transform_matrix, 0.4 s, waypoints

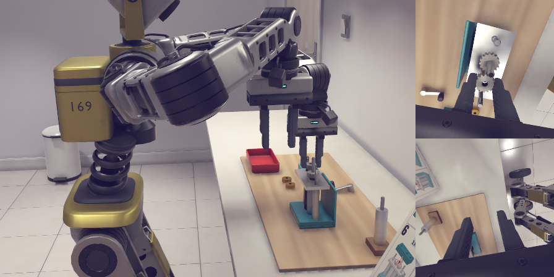R 317 -266 293, 0 0 -100, -100 0 0, 37. L 449 5 150, 0 0 -100, -100 1 0, 24. Base. Camera 140 -1178 581, 5 96 -29, 100 -6 -3
right matrix: -0.002 -1.000 0.002 0.317 -1.000 0.002 -0.004 -0.266 0.004 -0.002 -1.000 0.293; gripper: 0.037
left matrix: -0.006 -1.000 0.001 0.449 -1.000 0.006 0.003 0.005 -0.003 -0.001 -1.000 0.150; gripper: 0.024
base: 0.000 0.000 0.000

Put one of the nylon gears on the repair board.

left matrix: -0.005 -1.000 0.000 0.462 -1.000 0.005 0.000 0.033 0.000 0.000 -1.000 0.189; gripper: 0.001
